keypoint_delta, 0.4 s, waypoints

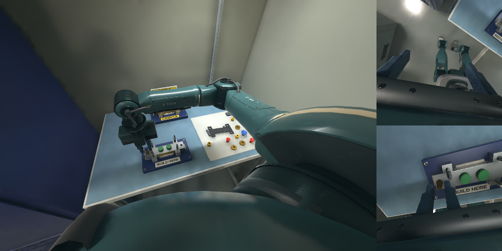R -164 408 276, 0 100 0, 96 0 29, 21. L -332 142 20, 0 100 0, 82 0 57, 110. Base. Head -34 46. Camera 479, 0 71 70, 100 0 0

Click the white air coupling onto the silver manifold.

R525449518503500499503500499 L500500500 B500500500 E501500
